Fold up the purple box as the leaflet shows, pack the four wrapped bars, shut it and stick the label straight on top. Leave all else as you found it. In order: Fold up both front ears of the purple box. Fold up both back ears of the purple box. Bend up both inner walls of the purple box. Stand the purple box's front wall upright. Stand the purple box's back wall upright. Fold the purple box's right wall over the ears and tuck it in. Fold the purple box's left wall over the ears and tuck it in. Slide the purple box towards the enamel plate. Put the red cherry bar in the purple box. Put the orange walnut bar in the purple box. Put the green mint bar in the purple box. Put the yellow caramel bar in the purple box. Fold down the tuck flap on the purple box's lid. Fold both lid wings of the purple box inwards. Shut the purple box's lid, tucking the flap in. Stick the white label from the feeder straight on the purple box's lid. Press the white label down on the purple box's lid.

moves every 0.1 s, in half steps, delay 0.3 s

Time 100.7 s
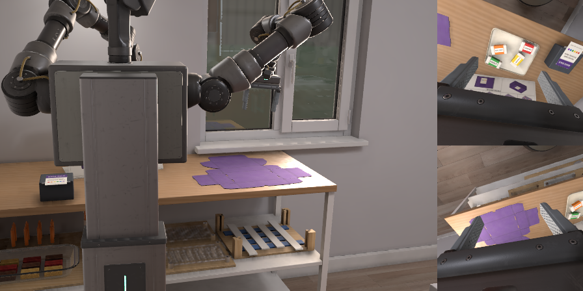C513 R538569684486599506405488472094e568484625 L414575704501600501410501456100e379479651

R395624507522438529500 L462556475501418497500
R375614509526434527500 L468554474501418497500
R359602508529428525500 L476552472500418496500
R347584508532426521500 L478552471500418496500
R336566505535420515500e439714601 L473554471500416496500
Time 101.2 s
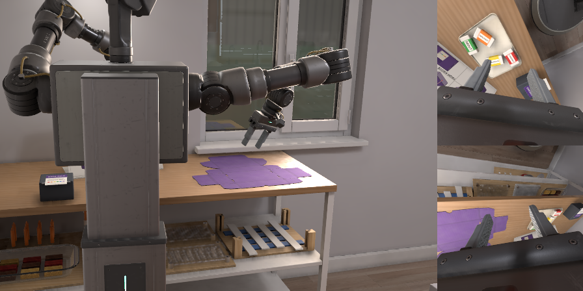C513 R526603683453588507435471430065e586521622 L408589697502600503461503408066e364488659

R332552500538416511500e417654616 L469554472500418496500
R337538493542412507500e412584623 L467552472499418494500
R350530488544410501500e409536627 L470552473499418494500
R372526483546408498500e403506628 L473554471499416494500
R395524482548406492500e402484621 L473554471499418494500
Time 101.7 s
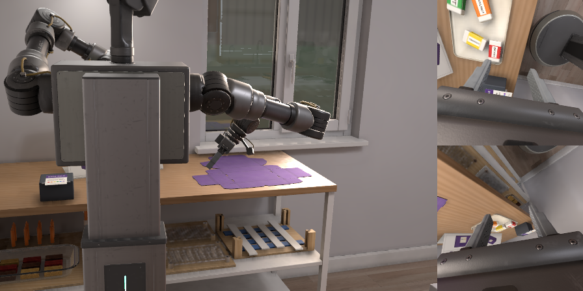C513 R487621683439579493498490400065e577568644 L402602690503600505530504405066e352498664

R422522486550406487500e403456614 L471554472499418494500
R444518494553406480500e401436606 L471552472497418495500
R474516507554406473500e402412596 L472552470497416495500
R501512522554406469500e400390584 L473552471499418494500
R529502546553408460500e404370570 L473554471498418492500
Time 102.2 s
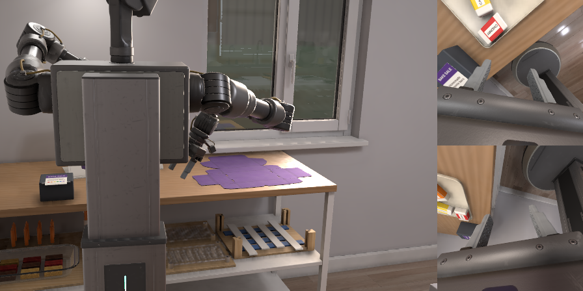C513 R460628680454587483571524434065e552570674 L395615683505600507585500448066e343510667

R545492558550416457500e414374551 L474550473498422492500
R537490543534446470500e444414526 L482532483497448495500
R519494519513476486500
L502500499
R502500499500500500500
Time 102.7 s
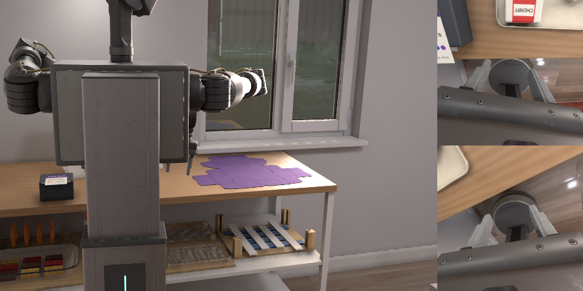C513 R463629689489599503599510512065e529543693 L388628676506600508599493513066e335522668

hold
hold
hold
hold
hold
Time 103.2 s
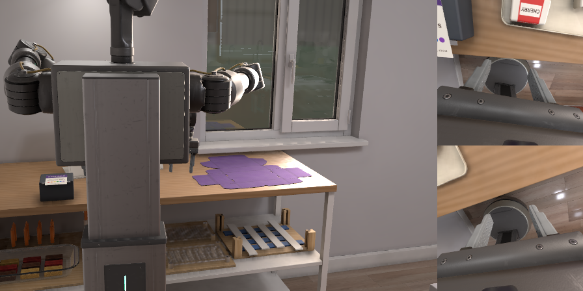C513 R464629690492599506598507518065e525538694 L388629676506600508598493517066e334524668

B500500496
B501500490
R500498500 B502500482
B502500474
R503500501 L503500501 B502500466
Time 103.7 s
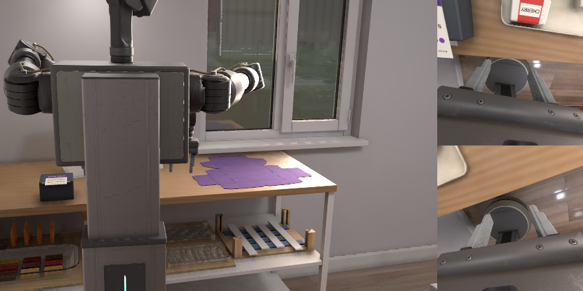C513 R465628689492600506598507517065e526538694 L388629676506600508598493517066e334524668

B503500459
R504500498 B504500453
B505500446
L501500502 B505500441
L503500501 B505500435
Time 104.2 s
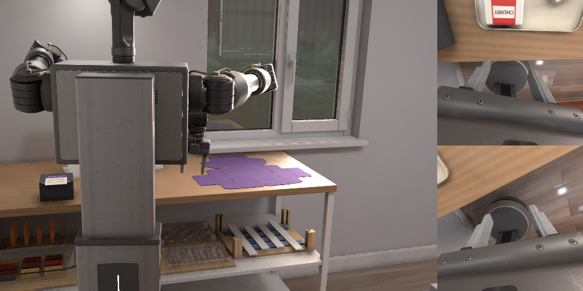C513 R477628686493600507600507506065e537538686 L400629682507600507600493505066e344524679

B506500430
B506500425
B506500421
R502500499 B506499419
R501500497500502500500 B507499416
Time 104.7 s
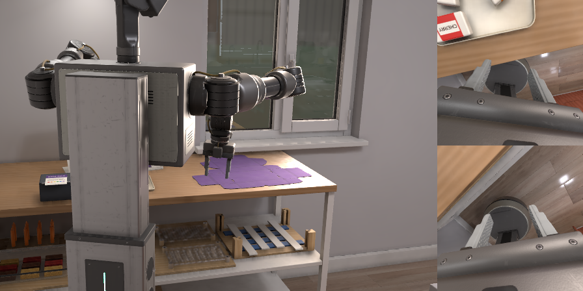C513 R502628676495600508598507483065e558538663 L425629690508600505598493483066e368524698

B508499413
B508499412
B507499411
L502500499502500499500 B507499413
R499498498 L499498498 B507499413
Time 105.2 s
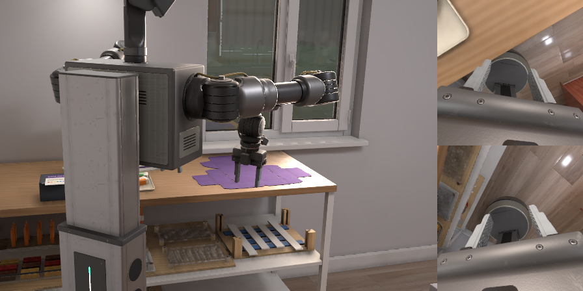C513 R529628655497600509588507454065e579538626 L459629691509600503589493454066e407524716

B507499414
B507499416
B507499419
B506499422
B506499428
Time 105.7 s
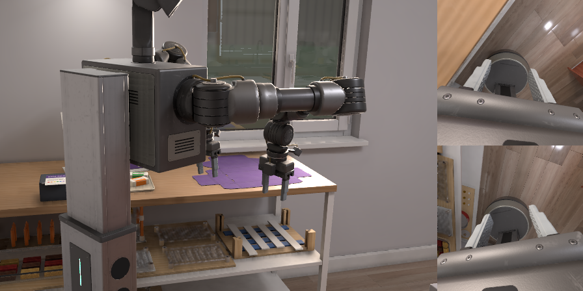C513 R549628625500600510570507429065e587538582 L494629681510599500570493429066e452524721

B506499432
R498498501 B505500437
B504500441
L498500501 B504500447
R498500501 B504500453
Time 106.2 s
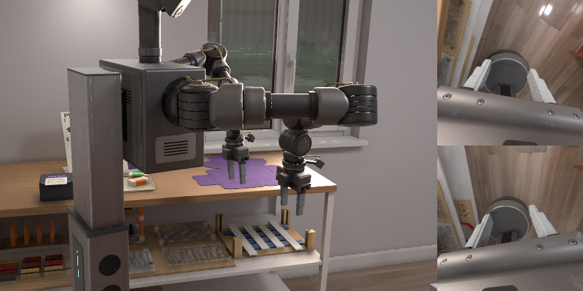C513 R558628596503600510548507413065e583538544 L520629664510599498549493413066e491524713

L498500501 B503500461
R499500503500498500500 B502500468
B502500476
B501500483
R499500503 L499500503 B501500491
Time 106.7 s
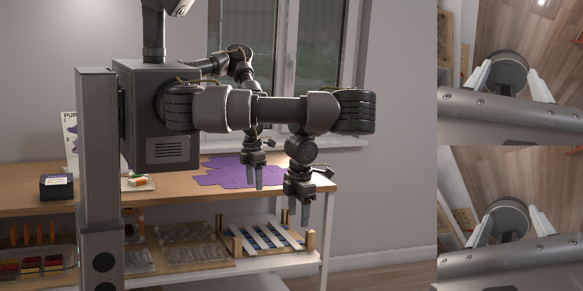C513 R559629577504600509533507406065e575538519 L533629651509599496533493406066e515524703

L499500503 B502500497
B507500501
B514500503
B523500504
B531500506
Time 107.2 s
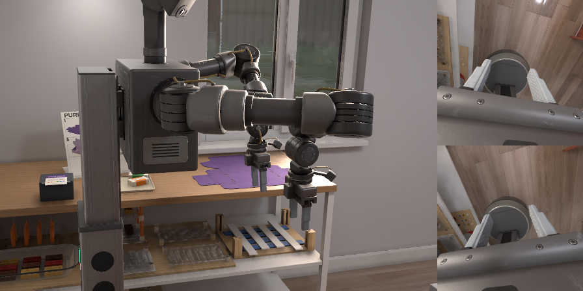C513 R559628573505599509529507405065e571538513 L536629647509599496529493405066e522524699

B538500507
B544500508
B551500509
R503500501 B556500510
B562501510
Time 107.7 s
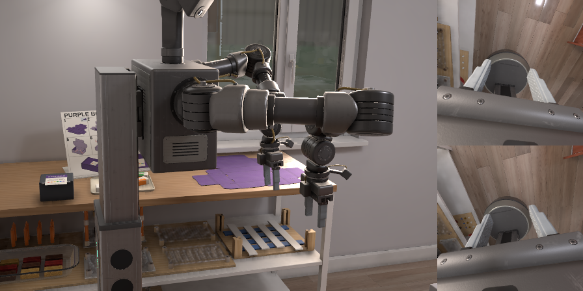C513 R573628579505599509531507405065e584538518 L550629653509599496530493405066e532524704

B566501511
B570501510
B572501509
B574501510
B575501511
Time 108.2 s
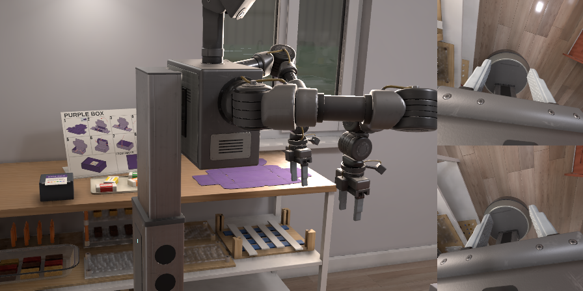C513 R603628594504599509534507406065e615538533 L577629667509599496534493406066e557524717

B575501510
B575501510
B573501510
B570500510
B567500509
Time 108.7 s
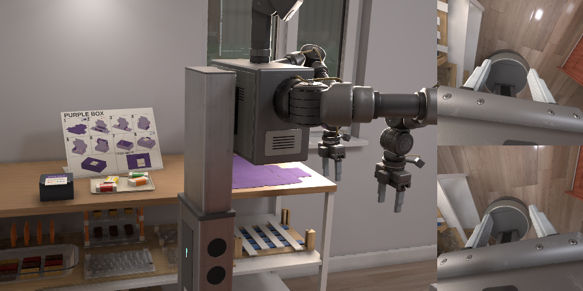C513 R640628613504599509538507408065e653538552 L610629685509599496537493407066e588524734

B562500509
B557501510
B552501509
B547500507
B540500504
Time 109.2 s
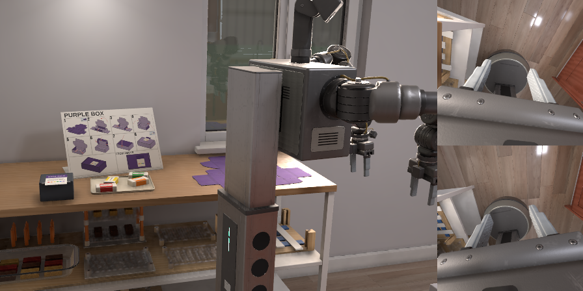C513 R672629631503600509541507409065e688538571 L640629702509600497540493409066e617524750

B532500504
B524500505
B517500503
B509500501
B502500502
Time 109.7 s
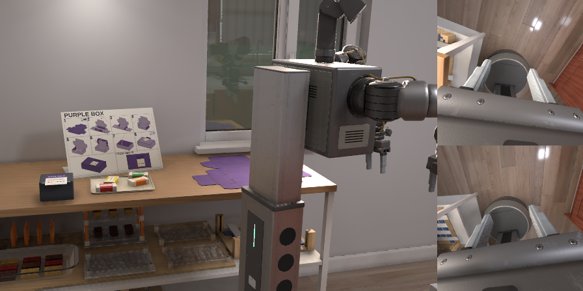C513 R691629642503600509543507410065e710538584 L658629713509600497542493410066e634524761

B499500506
B499500514
B499500522
B499500530
R500500504 B499500537
